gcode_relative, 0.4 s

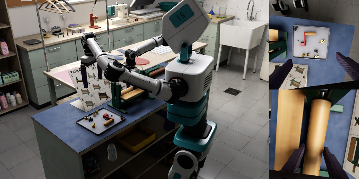R 478 -78 104, 0 0 -100, 96 -27 0, 54. L 538 257 289, 0 0 -100, 0 100 0, 128. Base. Camera -375 1364 922, 45 -78 -44, -87 -49 -2

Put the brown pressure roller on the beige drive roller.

T1 G91 G1 X-2.4 Y-40.8 Z70.3 A-0.6 B0.0 C-0.5 S54.5
